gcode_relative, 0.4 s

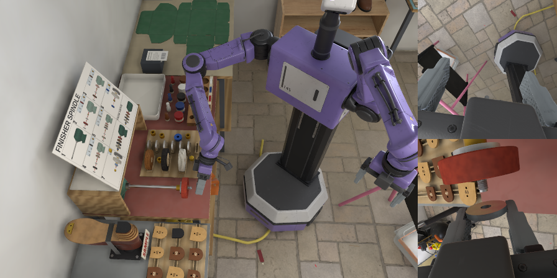R 611 -99 101, 52 14 -84, -65 -57 -50, 47. L 423 413 492, 0 0 -100, 0 -100 0, 94. Camera 1018 396 1347, -40 -42 -82, -69 73 -4

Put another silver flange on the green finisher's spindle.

T1 G91 G1 X19.8 Y-23.0 Z-0.7 A-0.3 B-0.1 C-0.1 S35.5
